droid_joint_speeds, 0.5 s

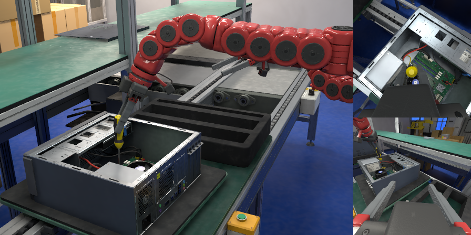R joints 31 11 -1 25 62 -30 -44, 701 -183 1127, 70 64 -32, 67 -74 -4, 80. L joints -11 30 9 2 -13 -25 32, 823 276 1077, 37 27 -89, 62 -78 2, 23. Torso joints 781. Camera 238 1120 1518, 40 -83 -38, -90 -43 -1

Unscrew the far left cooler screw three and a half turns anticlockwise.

[0.01, 0.00, -0.01, 0.01, 0.00, -0.01, 0.06, 0.00, -0.08, -0.03, 0.09, 0.09, 0.18, -0.08, -0.44, 1.00, -0.017]
